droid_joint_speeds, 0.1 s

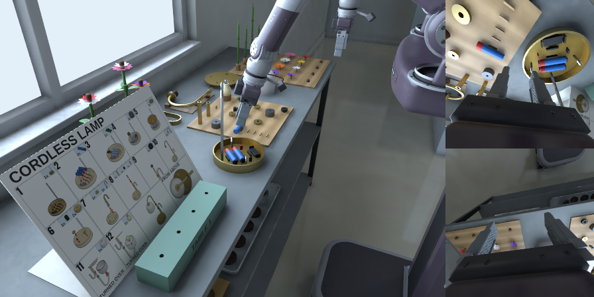R joints 39 25 30 102 0 23 -39, 340 -413 988, 0 0 -100, 0 100 0, 94. L joints -14 51 29 74 -33 17 65, 544 105 894, 25 10 -96, -36 93 0, 41. Torso joints 818. Base. Camera 185 1018 1421, 35 -76 -55, -91 -42 0

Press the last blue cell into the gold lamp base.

[0.00, 0.00, 0.00, 0.00, 0.00, 0.00, 0.00, 0.00, -0.21, 0.49, -0.51, -0.13, 0.60, -0.01, -1.24, 0.16, 0.000, 0.000, 0.000, 0.00]
